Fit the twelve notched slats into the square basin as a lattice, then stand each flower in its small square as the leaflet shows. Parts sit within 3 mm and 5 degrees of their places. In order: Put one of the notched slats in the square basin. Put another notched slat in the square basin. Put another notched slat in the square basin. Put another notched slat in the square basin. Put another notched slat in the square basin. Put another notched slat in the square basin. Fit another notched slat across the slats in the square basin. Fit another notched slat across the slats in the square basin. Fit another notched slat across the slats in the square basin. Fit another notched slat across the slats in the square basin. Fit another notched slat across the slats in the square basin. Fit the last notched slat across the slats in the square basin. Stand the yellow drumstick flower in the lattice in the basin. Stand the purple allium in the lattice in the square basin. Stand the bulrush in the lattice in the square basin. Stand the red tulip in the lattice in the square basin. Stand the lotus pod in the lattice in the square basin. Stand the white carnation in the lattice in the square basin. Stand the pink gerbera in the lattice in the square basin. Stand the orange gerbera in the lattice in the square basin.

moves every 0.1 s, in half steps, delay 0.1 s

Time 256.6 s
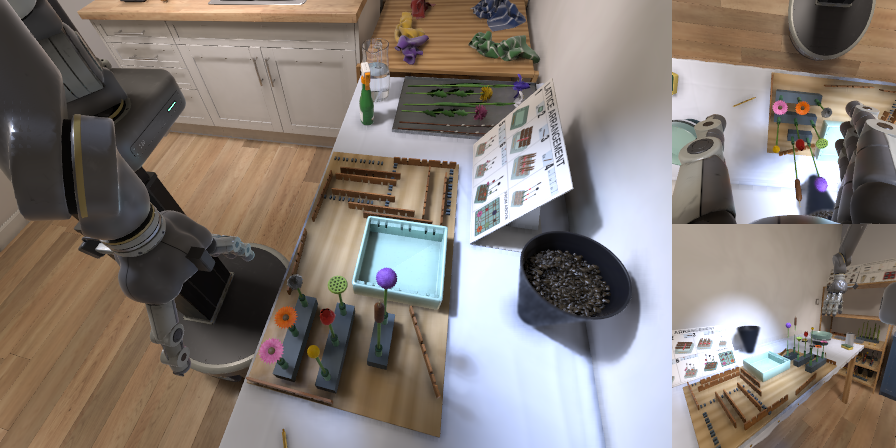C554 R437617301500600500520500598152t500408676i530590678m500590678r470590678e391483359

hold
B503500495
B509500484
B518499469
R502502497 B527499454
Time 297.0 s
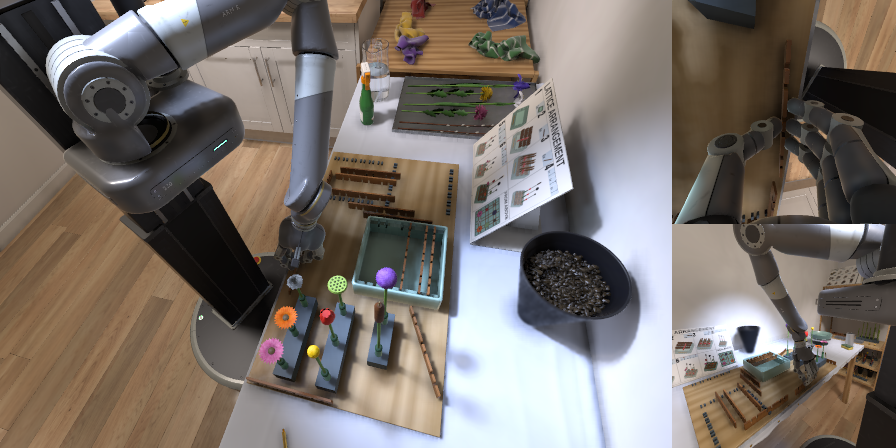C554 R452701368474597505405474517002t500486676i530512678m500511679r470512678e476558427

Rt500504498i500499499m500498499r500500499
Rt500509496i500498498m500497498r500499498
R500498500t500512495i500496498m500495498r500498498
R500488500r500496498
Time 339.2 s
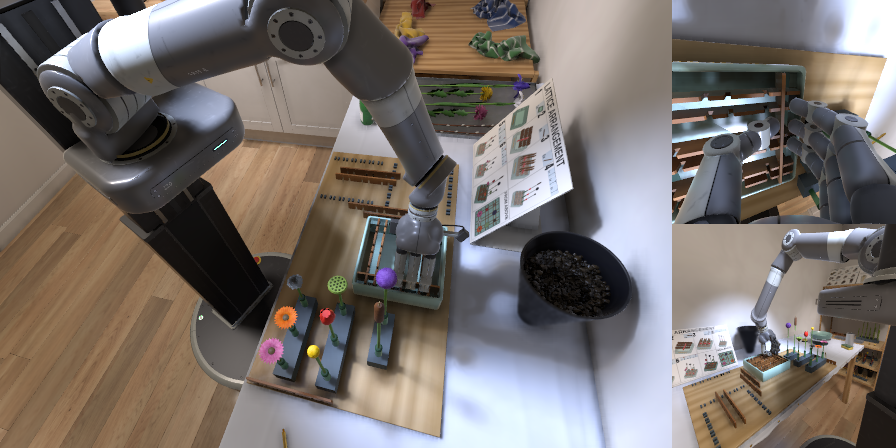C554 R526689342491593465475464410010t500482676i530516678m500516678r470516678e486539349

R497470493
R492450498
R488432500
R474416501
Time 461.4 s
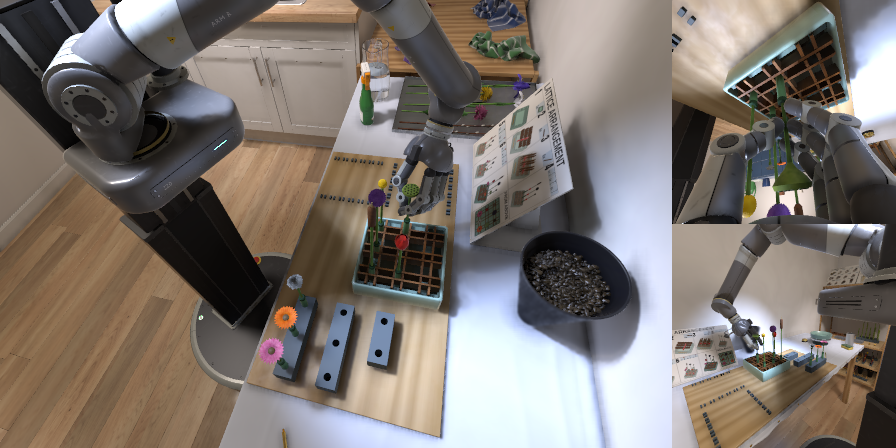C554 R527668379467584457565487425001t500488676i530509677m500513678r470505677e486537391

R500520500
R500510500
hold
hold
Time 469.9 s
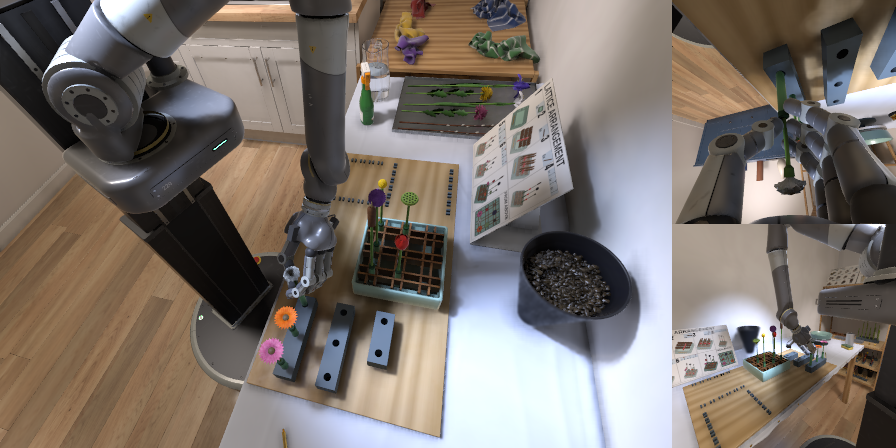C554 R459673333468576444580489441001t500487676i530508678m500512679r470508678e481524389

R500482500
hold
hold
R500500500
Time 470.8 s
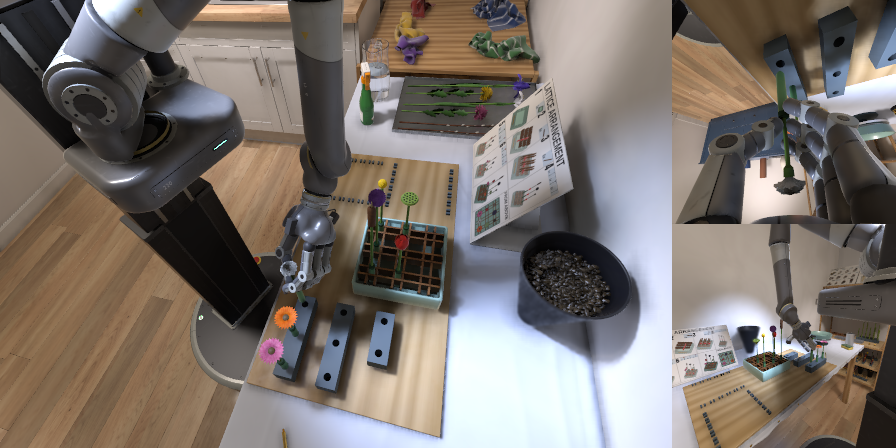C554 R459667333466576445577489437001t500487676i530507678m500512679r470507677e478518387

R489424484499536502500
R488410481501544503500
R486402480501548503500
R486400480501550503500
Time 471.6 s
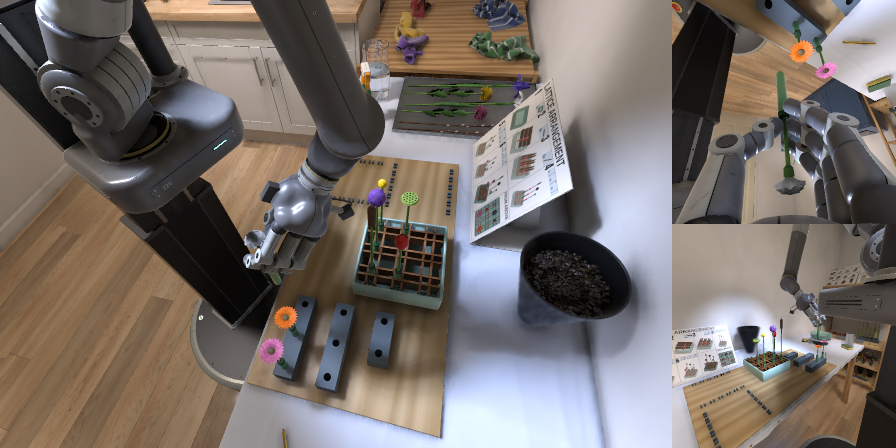C554 R454628326439576478522489403001t500487676i530507678m500512679r470507677e453491364

R519430484501550503500
R529438487500550504500
R537444489500550504500
R551452489501550503500
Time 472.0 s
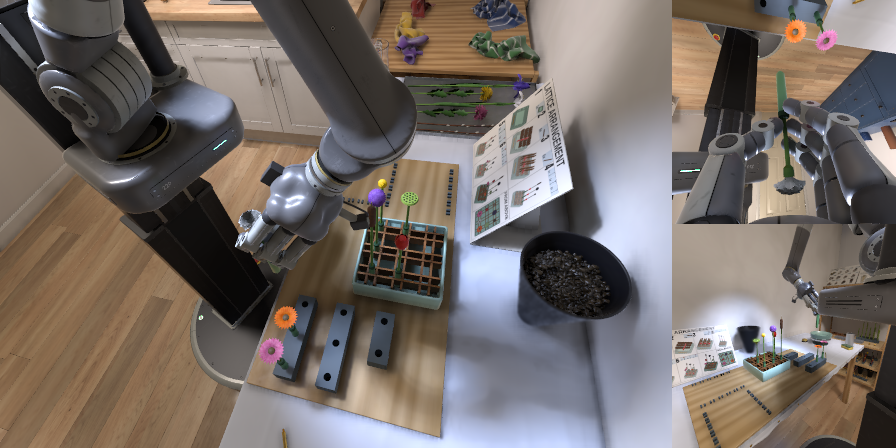C554 R459613324435576502484490402001t500487676i530507678m500512679r470507677e448488359

R563460491499550502500
R579470493499550502500
R590480498501550503500
R599492501501548503500
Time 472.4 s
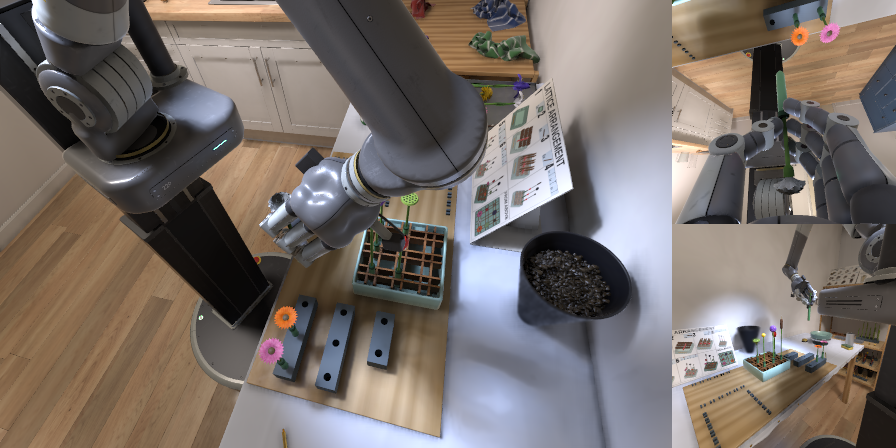C554 R474605323440576526449489414001t500487676i530507678m500512679r470507677e452492354

R604502502500546500500
R606508503500544500500
R606512505500544500500
R604518509500544500500
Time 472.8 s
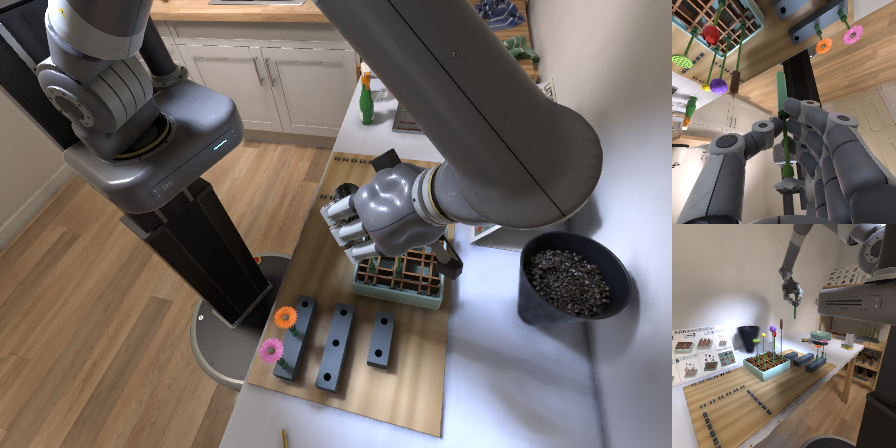C554 R497605324451575545424489436001t500487676i530507678m500512679r470507677e462502347

R602524512500546500500m500493497
R595536520500548500500
R588548525501546498500
R577562532499534497500
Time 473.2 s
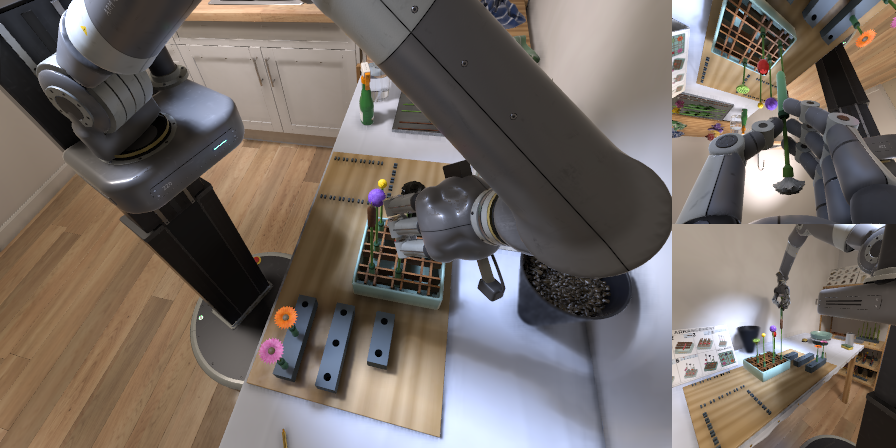C554 R519611328468574559407488465001t500487676i530507678m500512679r470507677e471515343

R567572540498518499500
R553584548498508499500
R539592551
R526594550499504497500
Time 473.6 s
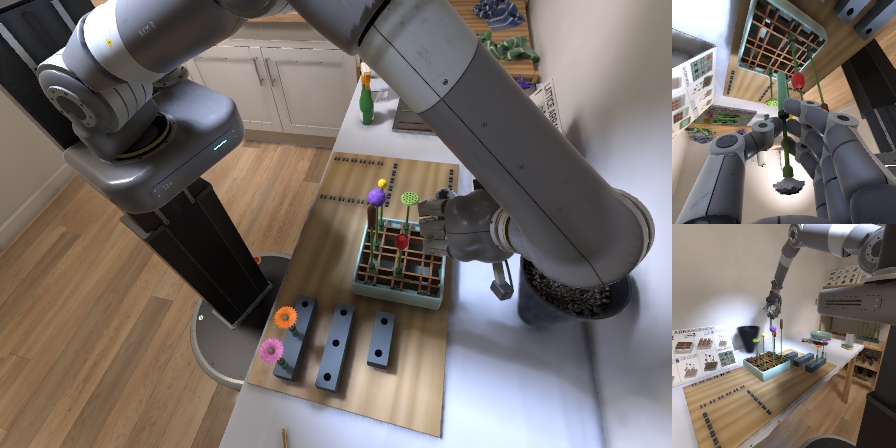C554 R533627337476574562404488477001t500487676i530507678m500512679r470507677e479527345

R518594552
R515596553498504499500
R515596553498504499500
R512588547498504499500
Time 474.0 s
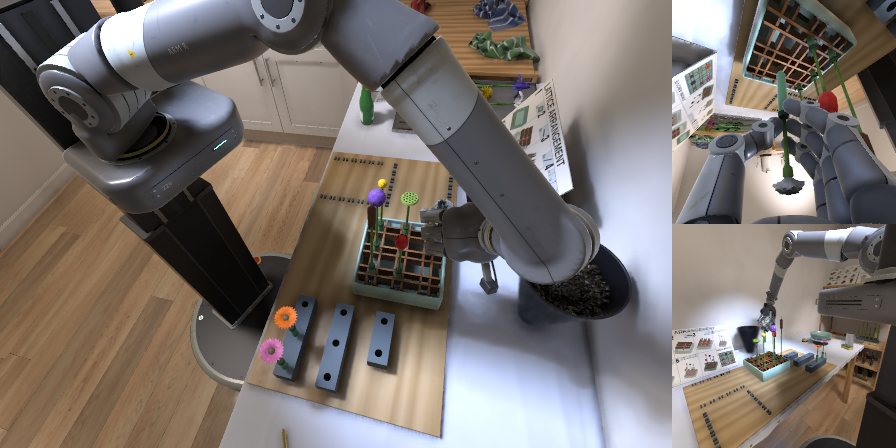C554 R537648349477574563403488479001t500487676i530507678m500512679r470507677e485538349

R509578540
R505558526
R502538513
R501518503
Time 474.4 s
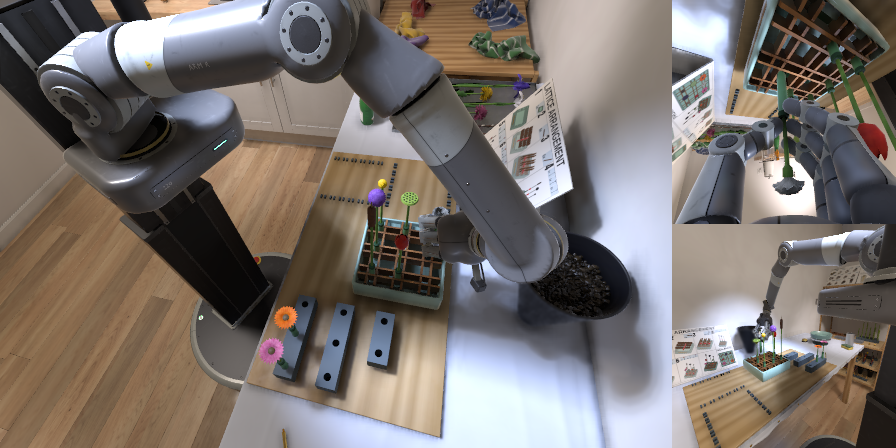C554 R539663356478574563403488480001t500487676i530507678m500512679r470507677e489549352

R500506500
R500502500
hold
hold
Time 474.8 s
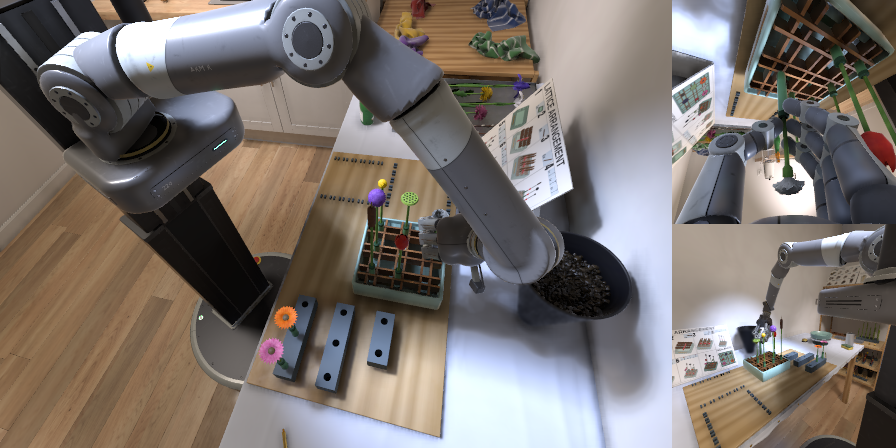C554 R539664356478575563403488480001t500487676i530507678m500512679r470507677e490550352

hold
R497510501499502497500
R497518501500502496500
R497522501
R498526499
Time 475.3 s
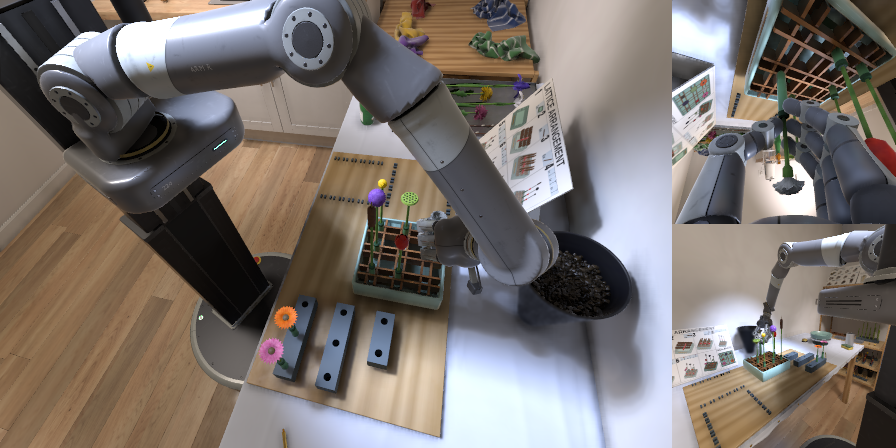C554 R539666356480575563402490481001t500487676i530507678m500512679r470507677e490550352

R500530500
R500534500
R500542500
R500544500
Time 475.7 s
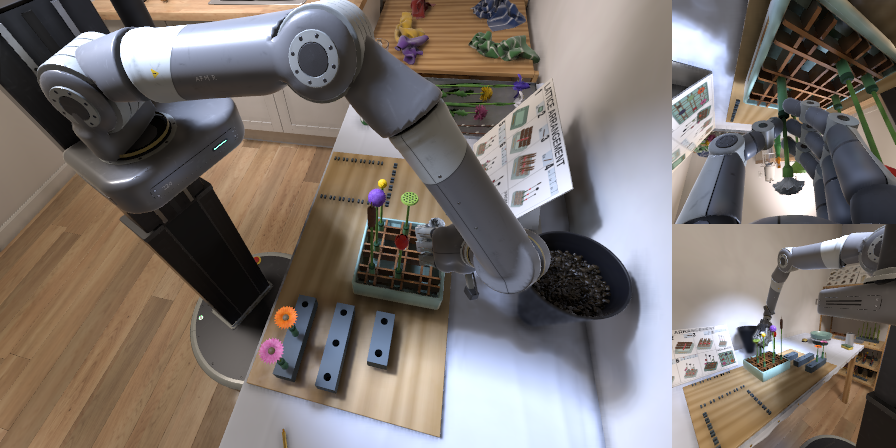C554 R539673356480575563402490481001t500487676i530507678m500512679r470507677e490555351

R500534500
R500522500
R498510499
R498504499
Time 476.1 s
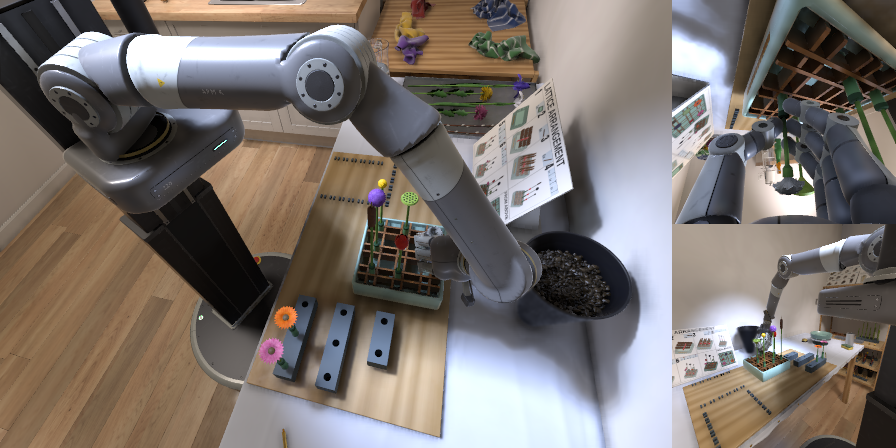C554 R539681356480575563402490481001t500487676i530507678m500512679r470507677e491562350

hold
R500500500
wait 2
Rt500501500m500496499
Rt500499500m500499500
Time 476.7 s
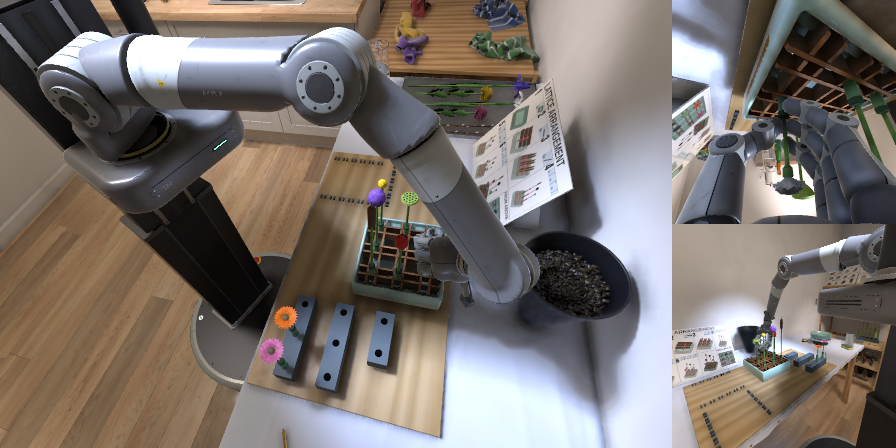C554 R539681356480575563402490481001t500487676i530507678m500512679r470507677e491562350

Rt500498500i500502500m500502500r500502500
Rt500497500i500503500m500503500r500503500
Rt500496499i500505500m500504499r500505500
Rt500493499i500510500m500507499r500510500
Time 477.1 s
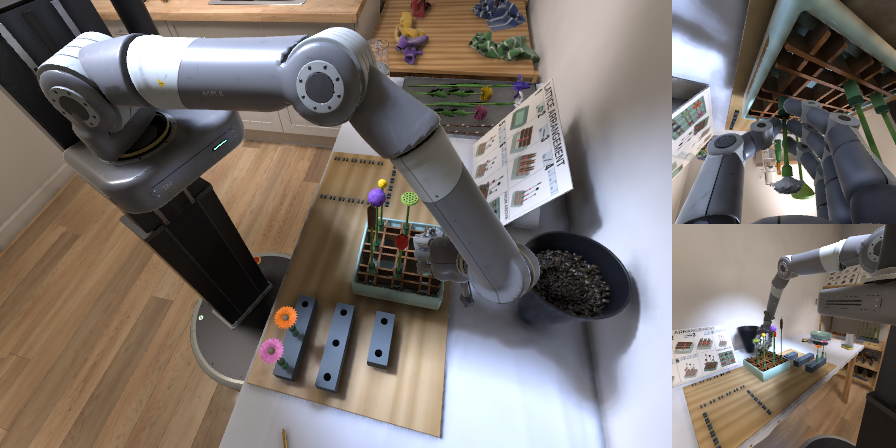C554 R539681356480575563402490481006t500485676i530509677m500514679r470509677e491562350

Rt500490500i500514501m500510500r500513501
Rm500508500r500511501
hold
Ri500503500r500503500
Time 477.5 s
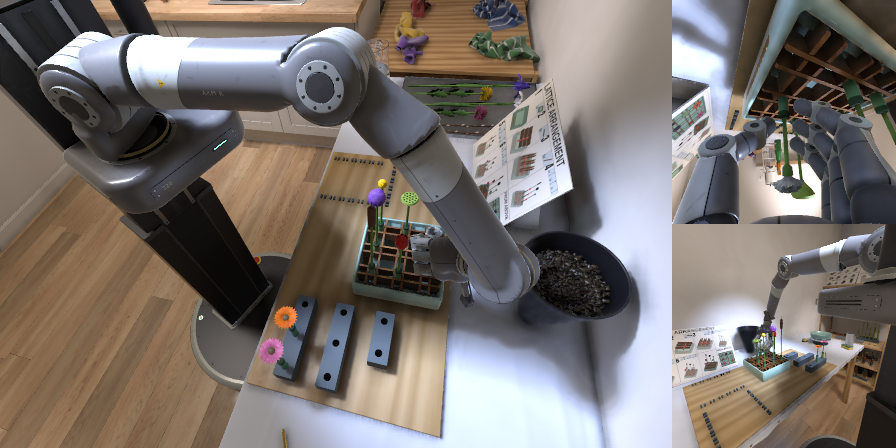C554 R539681356480575563402490481023t500476676i530522678m500523678r470521678e491562350

Rr500502500
hold
R500500493
R502500480
R504500470
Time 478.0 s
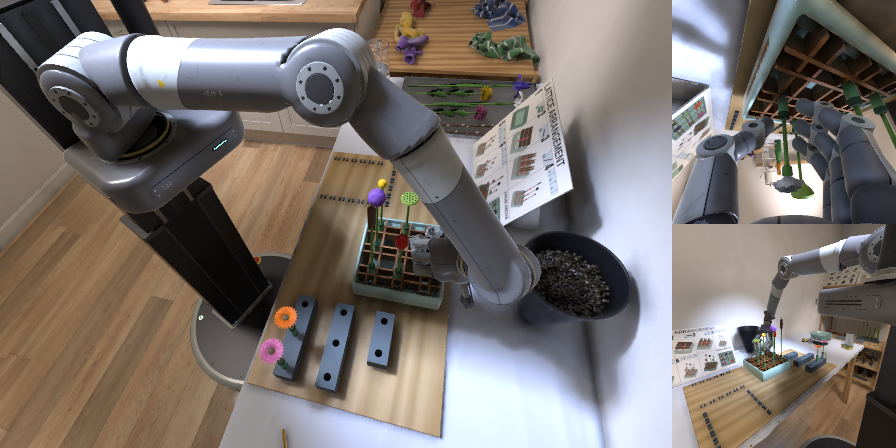C554 R539681355480575563402490481026t500474676i530523678m500524678r470524678e491562350

R504500463
R504500458
R504500451
R495496446
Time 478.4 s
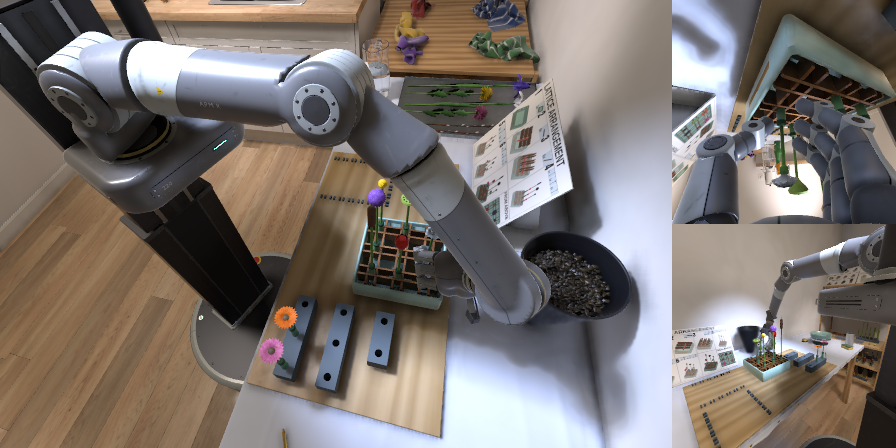C554 R540681346480575563402490481026t500474676i530523678m500524678r470524678e490566345

R474488435
R452478432
R435472433
R426472437
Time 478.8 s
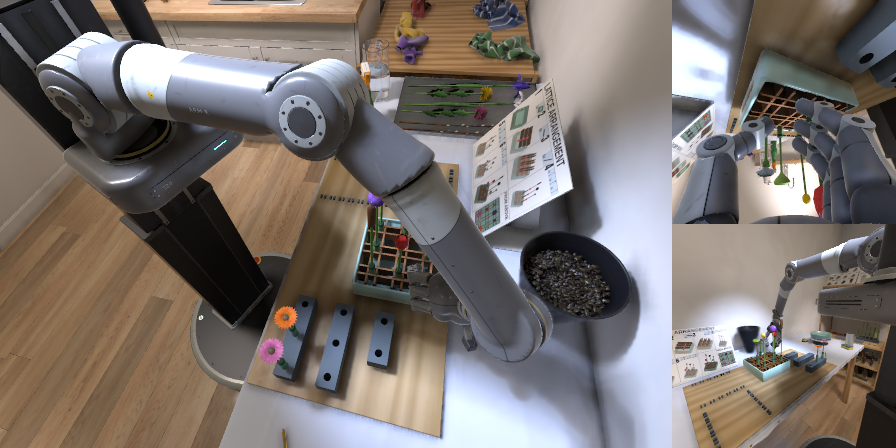C554 R533678332481575563402491481026t500474676i530523678m500524678r470524678e487565338

R421478437
R420486436
R420496436
R421508437
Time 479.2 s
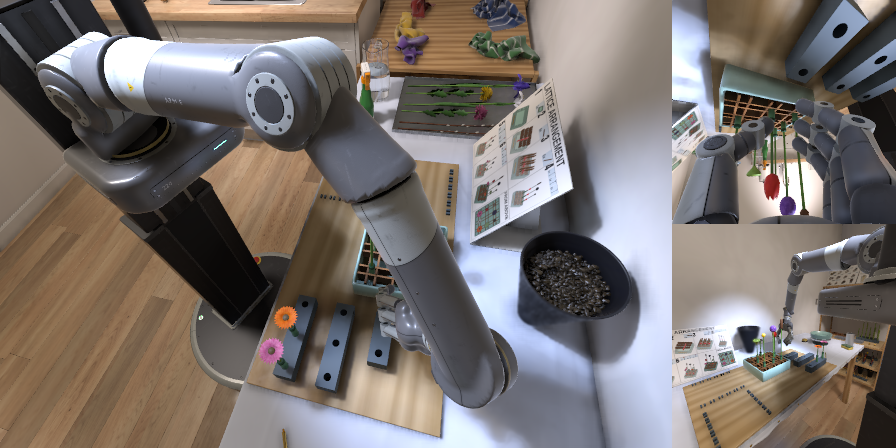C554 R515674318481575563402491482026t500474676i530523678m500524678r470524678e483555330

R422518435
R424524436499498502500
R424526436
R423528438
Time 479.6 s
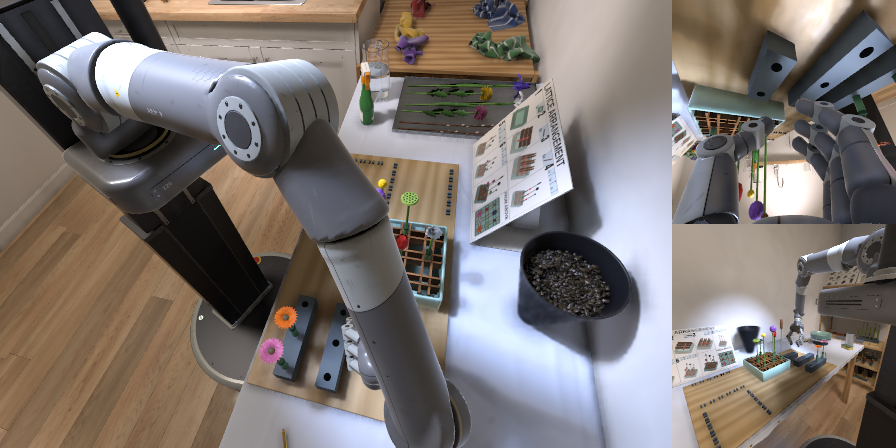C554 R498678304480575563402490481026t500474676i530523678m500524678r470524678e478555321

R421528437
R421524437
R419522440
R416516445
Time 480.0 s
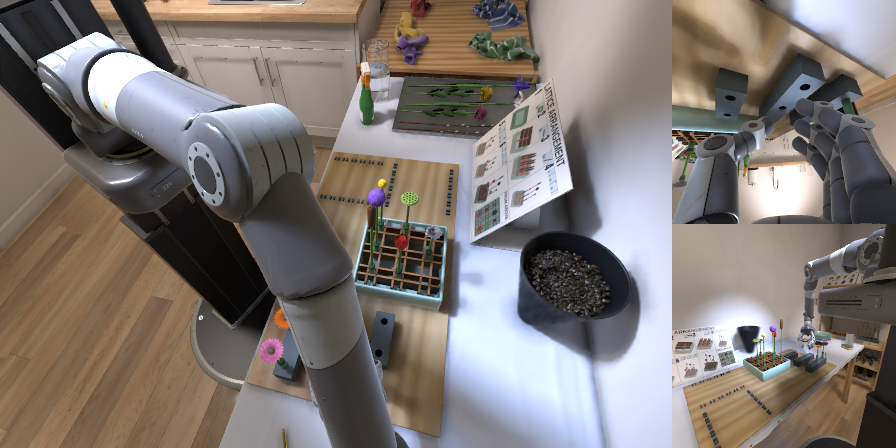C554 R481684290480575563402490481026t500474676i530523678m500524678r470524678e471560311

R411508454
R411500465497500501500
R418492477
R436488487
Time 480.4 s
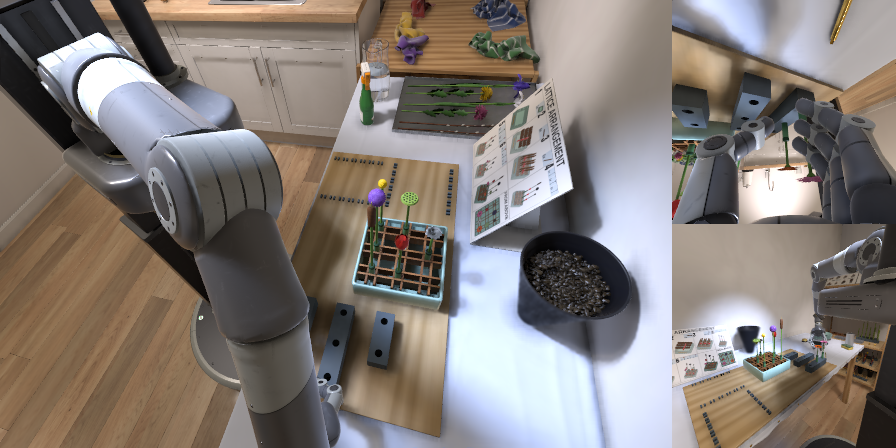C554 R461685280480576562402490481026t500474676i530523678m500524678r470524678e464560303

R457490493
R476494497
R489496498
hold
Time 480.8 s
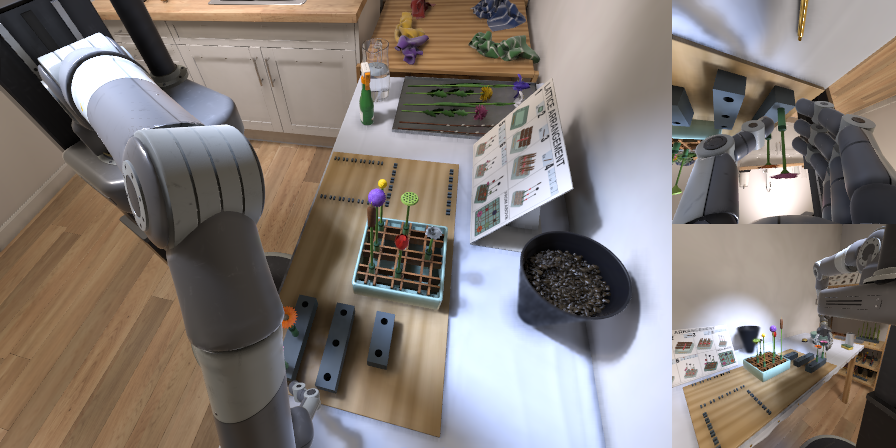C554 R453683279480576562402490481026t500474676i530523678m500524678r470524678e461557301

hold
hold
R497500512t500502499i500499499m500498499r500498499
R493498524t500505498i500497499m500497499r500497499
R492498533t500502500i500499500m500499500r500499500
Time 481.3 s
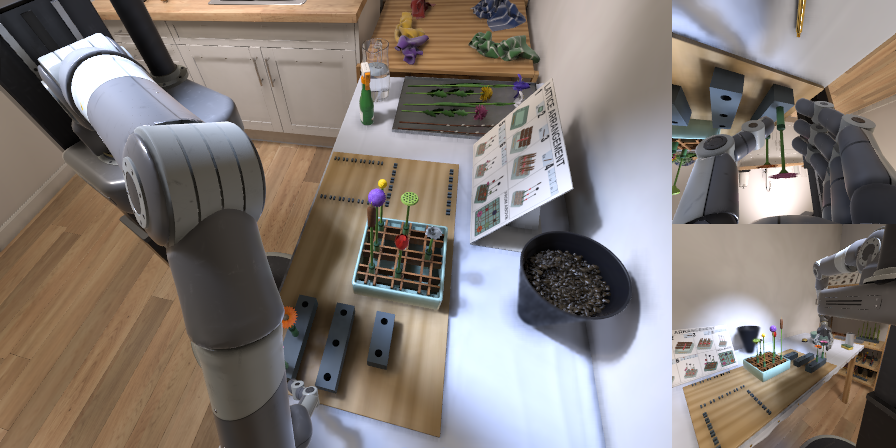C554 R452683281480576562402490481025t500475676i530523678m500523678r470523678e461556301

R492500540t500504499i500498500m500498500r500498500
R495500544t500506498i500497499m500497499r500497499
R495498544t500499500i500501500m500501500r500501500
R496498535t500498501i500500501m500500501r500500501
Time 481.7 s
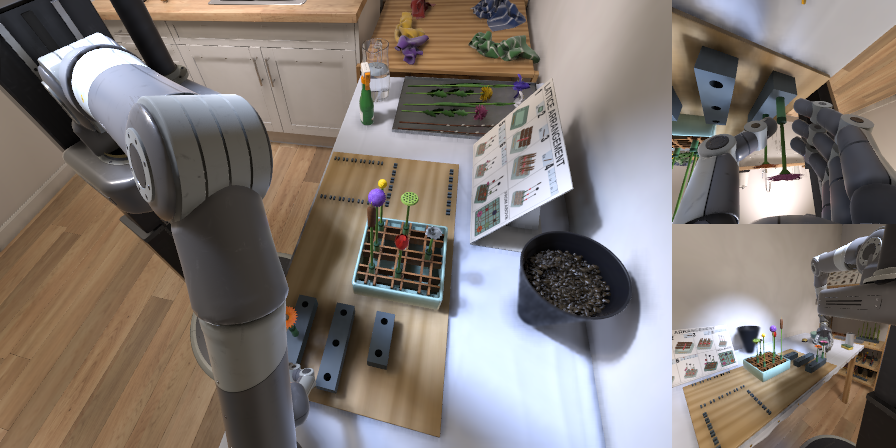C554 R451683289480576562402490481017t500480674i530520677m500521677r470520677e463552304

R497500524i500501501m500501501r500501501
R499500513
Rm500499500
hold
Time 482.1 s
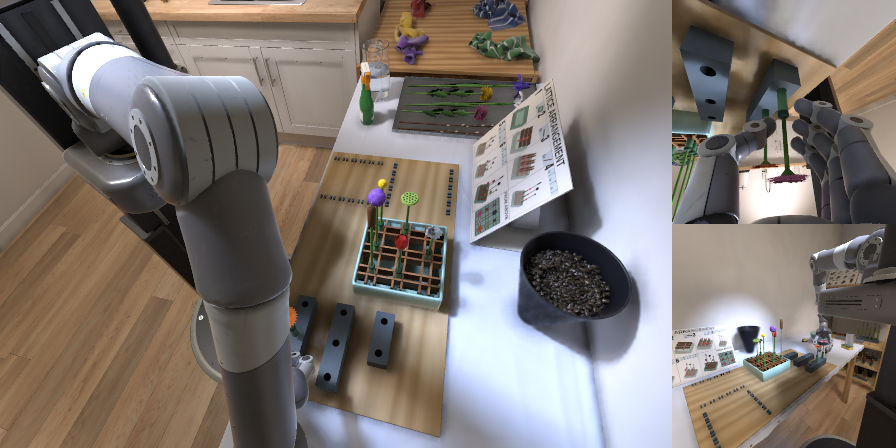C554 R450683294480576562402490481021t500477676i530521678m500522678r470522678e465549307

hold
Rt500504500i500495500m500494500r500494500
hold
Rt500505500i500495500m500494500
Rt500505500i500495500m500494500r500494500
Rt500504500i500495500m500494500r500494500
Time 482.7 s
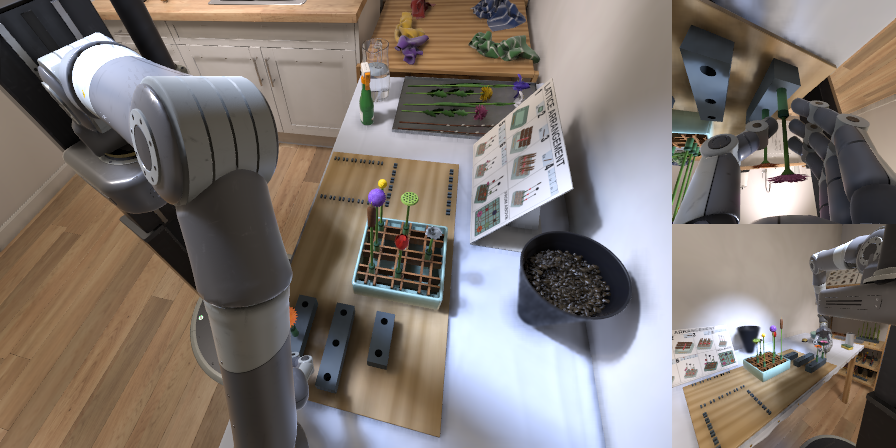C554 R450683294480576562402490481012t500480676i530517678m500516678r470517678e465549307

Rt500504500i500495500m500494500r500494500
Rt500504501i500494500m500494500r500494500
Rt500500501i500494500m500499500r500495500
R500492500t500501500i500499500m500498499r500499500
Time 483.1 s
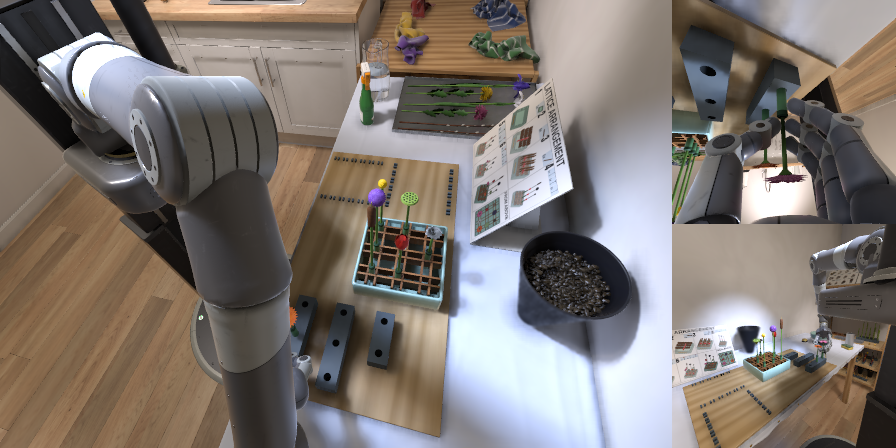C554 R450683294480576562402490481003t500484676i530512678m500511679r470510679e465549307

R499478502t500503498i500500499m500496498r500499499
R499462502t500505497i500500499m500495498r500499499
R500450500
R500450500t500506498i500498499m500494498r500498499
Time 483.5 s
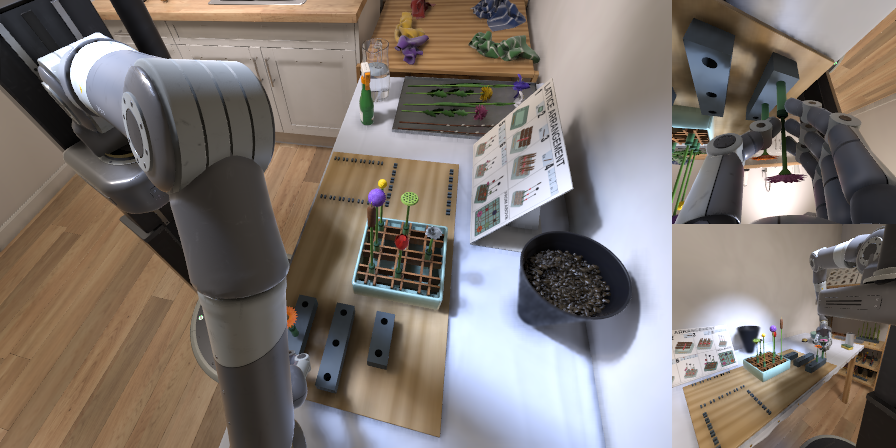C554 R450679294480576562402490481002t500485676i530509678m500511679r470508678e465545308

R500462500
R500476500
R500488500t500504499
hold
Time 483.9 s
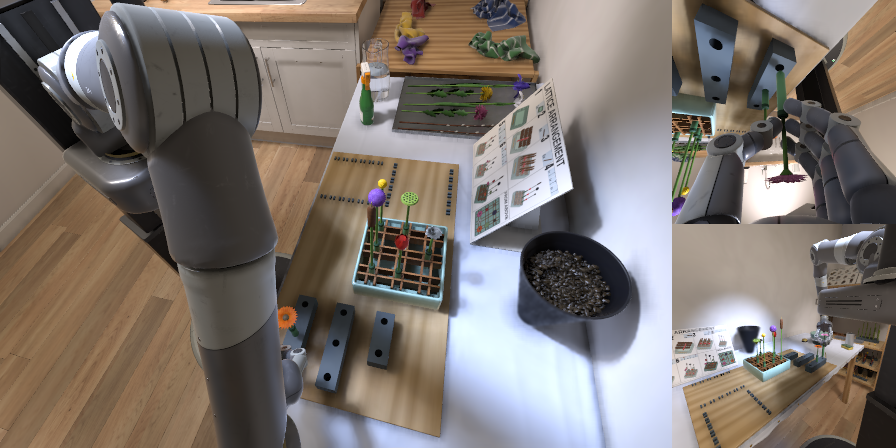C554 R450670294480576562402490481001t500486676i530508677m500511679r470506677e464538310

hold
R500500500
hold
hold
R515496498
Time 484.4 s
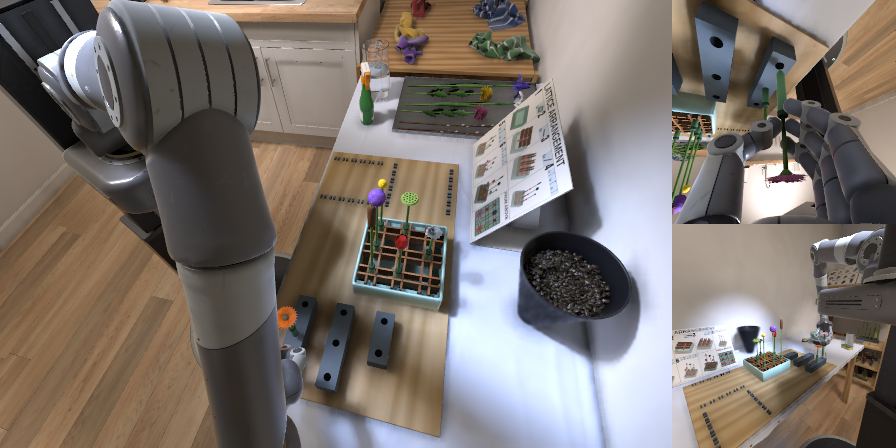C554 R450669294480576562402490481001t500486676i530508677m500511679r470506677e464538310

R534490494
R556486489
R575482487
R592478490
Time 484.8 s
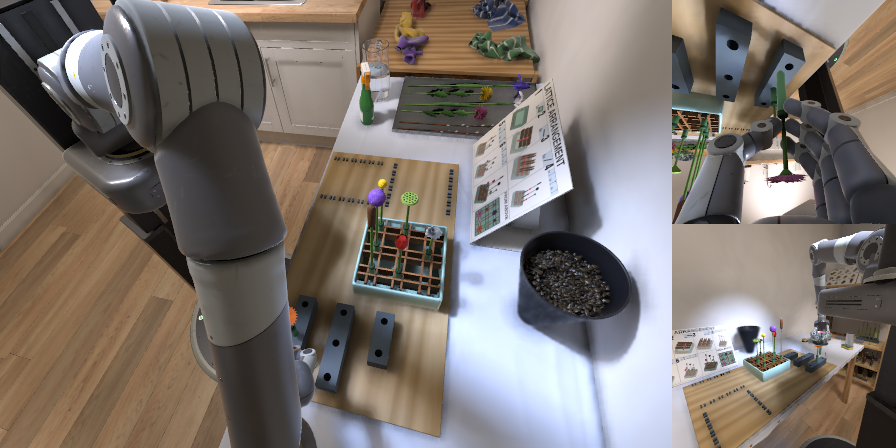C554 R457667293480576562402490481001t500486676i530508677m500511679r470506677e465538312

R602478498
R605482507
R605486516
R603490527501500498500
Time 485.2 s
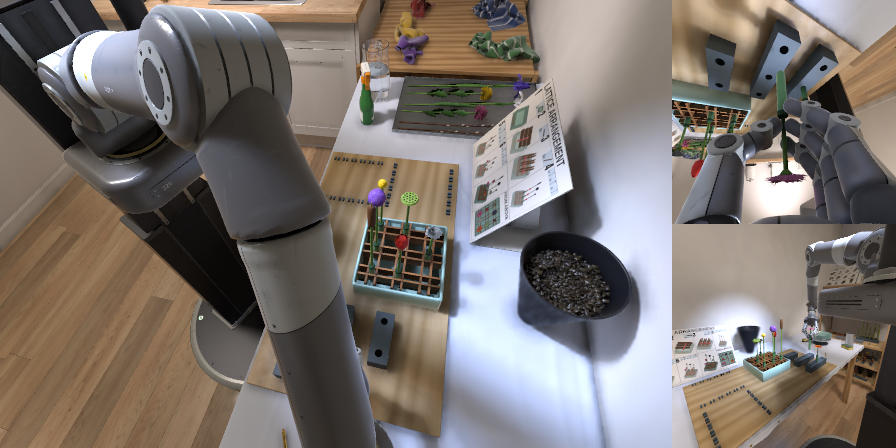C554 R479663292479576562403489480001t500486676i530508677m500511679r470506677e470541315

R601494535
R598496542
R592498548
R591500554
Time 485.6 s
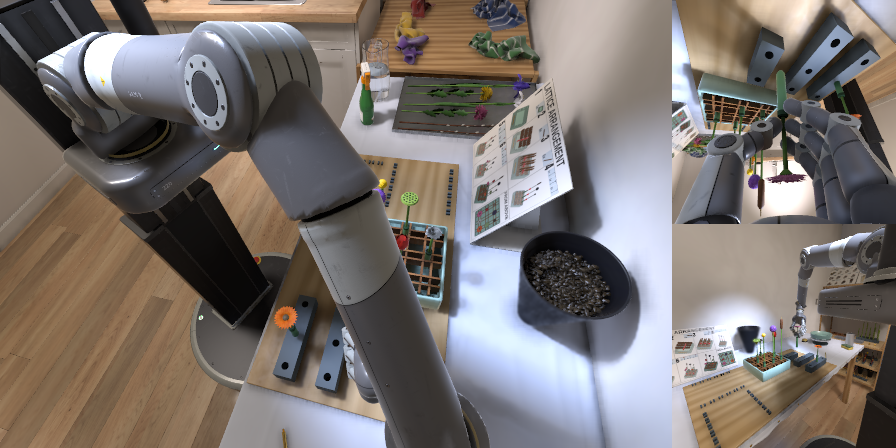C554 R501661299479576562403490480001t500486676i530508677m500511679r470506677e475546321

R587500561
R579500571501502498500
R569500579
R557500588501500498500
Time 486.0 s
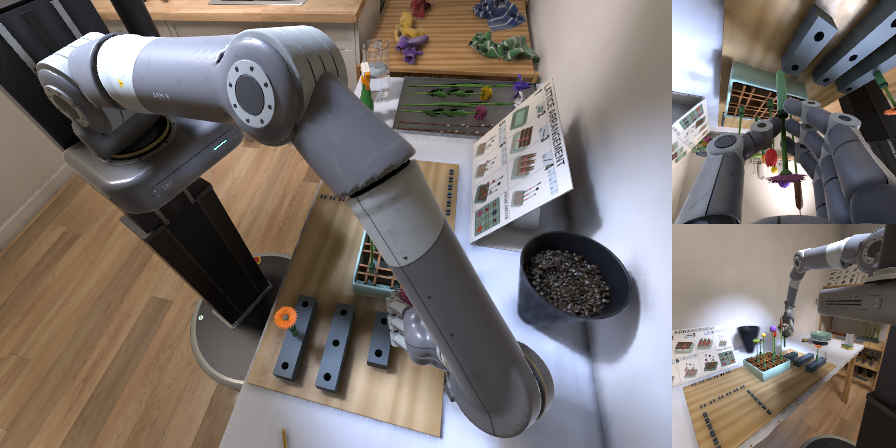C554 R521661313479575562403490480001t500486676i530508677m500511679r470506677e481551329

R547500593501500498500
R538500588
R531500577
R520510549
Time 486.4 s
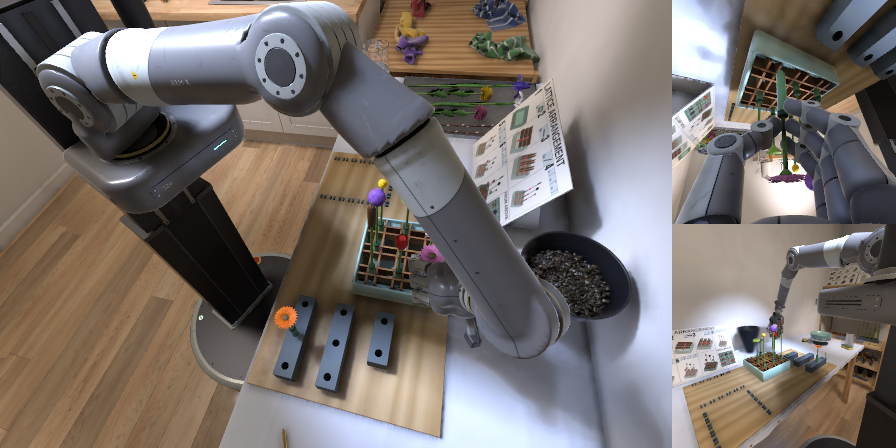C554 R533661335480575563402490480001t500486676i530508677m500511679r470506677e486549342

R510516522501500498500
R501514505
R499506502
hold
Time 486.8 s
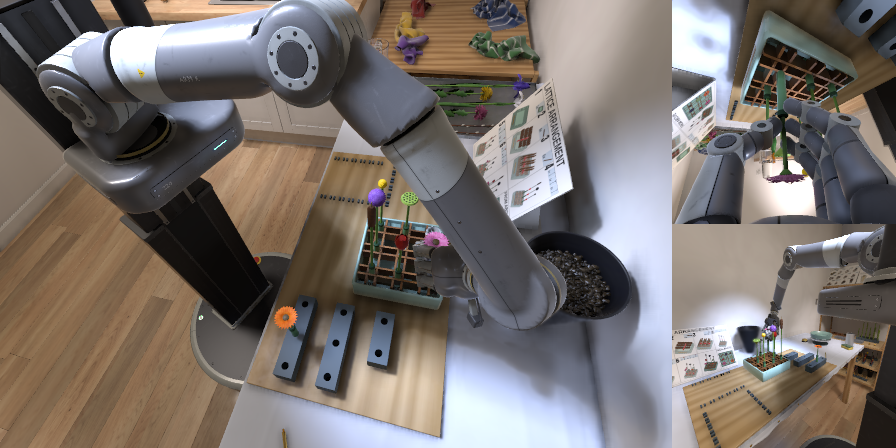C554 R535664340480575563402491480001t500486676i530508677m500511679r470506677e487550343

R500500500
hold
hold
R500508500
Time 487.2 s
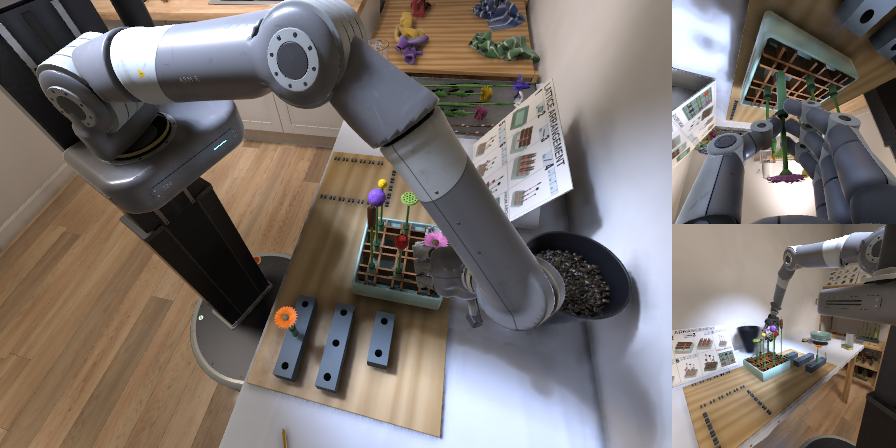C554 R535664340480575563402491480001t500486676i530508677m500511679r470506677e487550343

R500518500502500501500
R498524499
R498524499
R500530500
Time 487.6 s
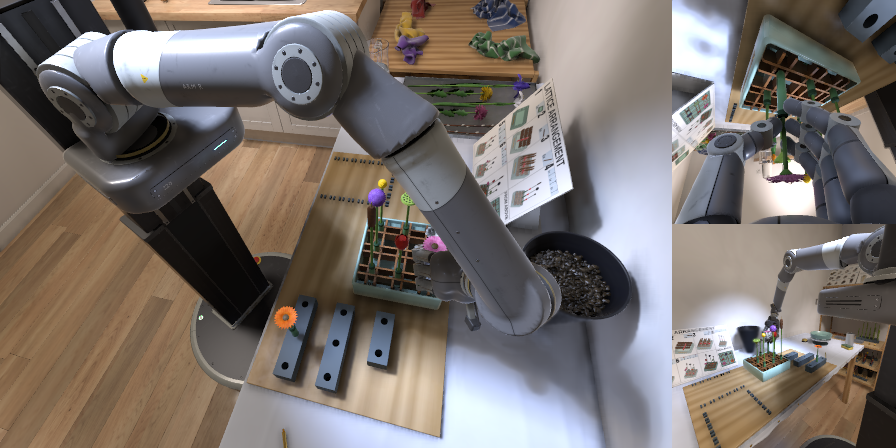C554 R535668340480574564402491480001t500486676i530508677m500511679r470506677e487554342

R500536500
R498542499
R500542500
R500534500
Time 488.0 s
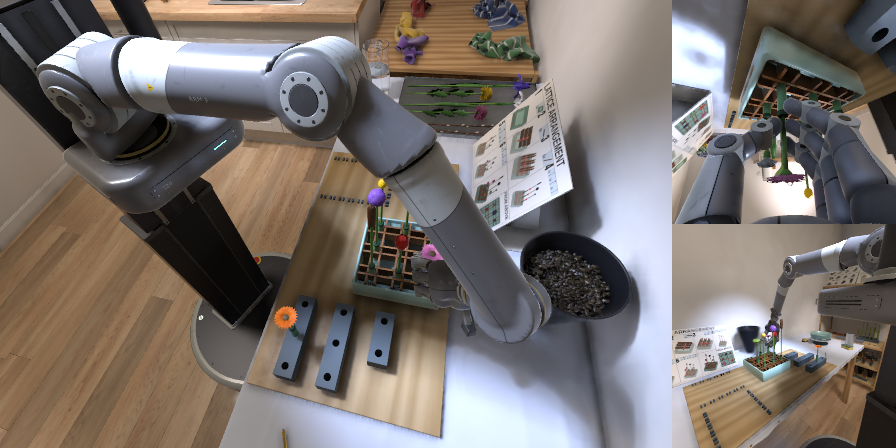C554 R535677340480574564402490480001t500486676i530508677m500511679r470506677e488560341

R500522500
R500510500
R500504500
hold
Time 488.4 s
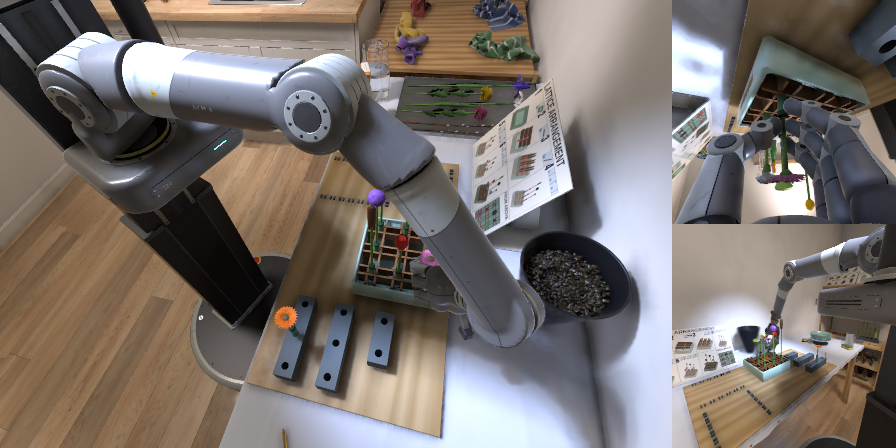C554 R535681340480574564402491480001t500486676i530508677m500511679r470506677e488565340

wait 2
Rt500502499m500497499
Rt500501500m500499500
Rt500498500i500502500m500502500r500502500
Rt500497500i500503500m500503500r500503500
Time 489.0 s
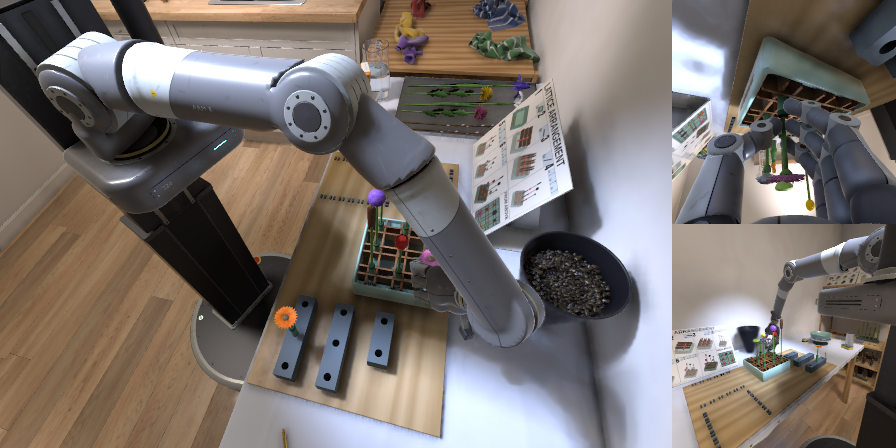C554 R535681340480575564402491480002t500485676i530508677m500511679r470506677e488565340

Rt500496499i500505500m500504499r500505500
Rt500492500i500509501m500509500r500511501
Ri500510501m500508499r500512501
Rt500495500
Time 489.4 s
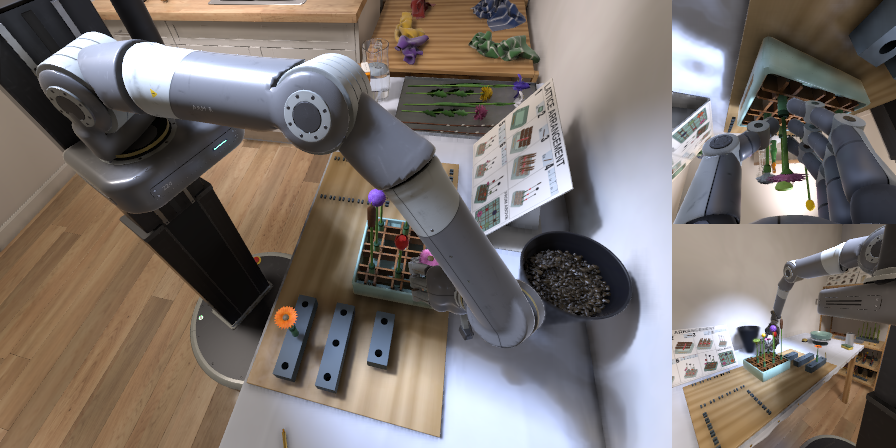C554 R535681340480575564402491480013t500480676i530514677m500517679r470513677e488565340

hold
Ri500502500
R500500493r500501500
R501500479i500501500
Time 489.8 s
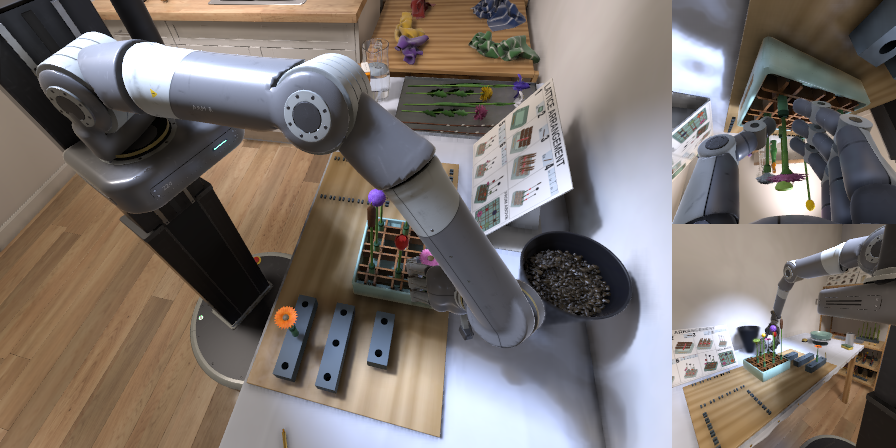C554 R535681340480575564402491480021t500477676i530520678m500521678r470520678e488565340

R503500467
R503500460
R503500455
R504500451
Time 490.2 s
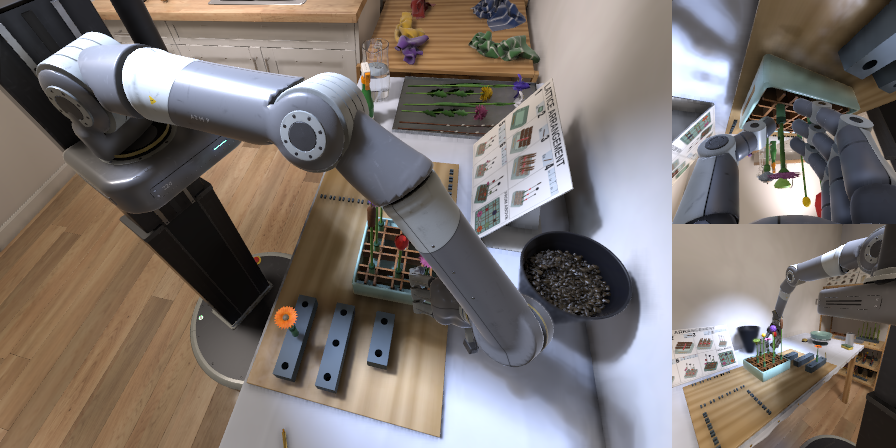C554 R535681332480575564402491480021t500477676i530521678m500521678r470521678e487569336

R490498450501492498500
R466494456501478498500
R441490467500466500500
R426488479497458501500
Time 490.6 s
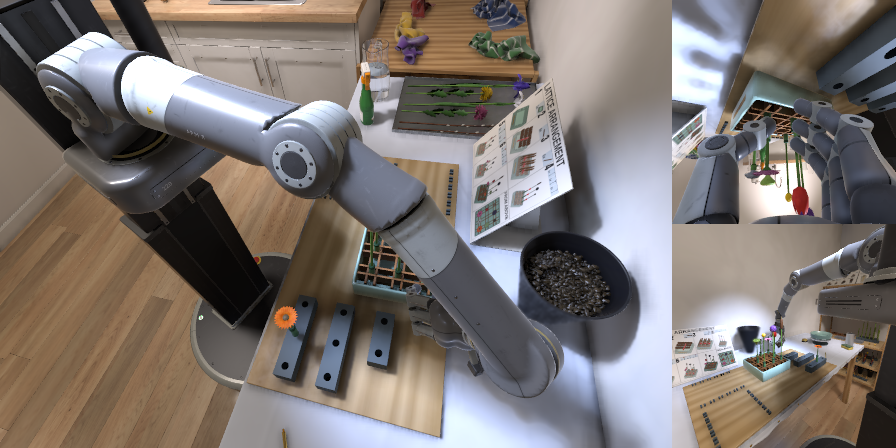C554 R530680322473575561405492469021t500477676i530521678m500521678r470521678e484575331

R418492486497452501500
R415494486499450502500
R415500486499450502500
R415504486499450502500
